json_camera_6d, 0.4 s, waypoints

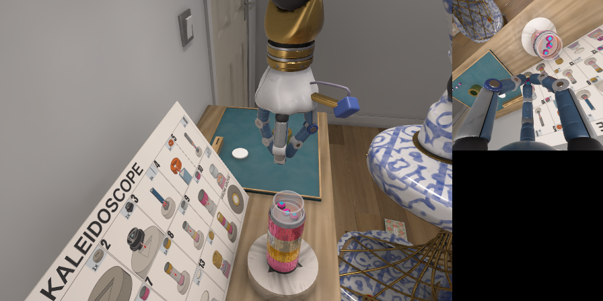R 92 2 475, 5 79 61, -97 18 -15, 8, tips 0 -11 146, 11 6 146, -10 6 146. Base. Camera 1364, -5 -79 -61
{"arm": {"position": [0.092, 0.002, 0.475], "rotation": [0.227, 0.585, -0.779, -0.972, 0.181, -0.148], "gripper": 0.008, "thumb": [0.000, -0.011, 0.146], "index": [0.011, 0.006, 0.146], "middle": [-0.010, 0.006, 0.146]}, "base": [0.000, 0.000, 0.000]}

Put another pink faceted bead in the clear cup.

{"arm": {"position": [0.076, 0.043, 0.454], "rotation": [0.228, 0.582, -0.780, -0.973, 0.177, -0.152], "gripper": 0.000, "thumb": [0.000, -0.003, 0.142], "index": [0.001, 0.000, 0.140], "middle": [0.000, 0.000, 0.140]}, "base": [0.000, 0.000, 0.000]}
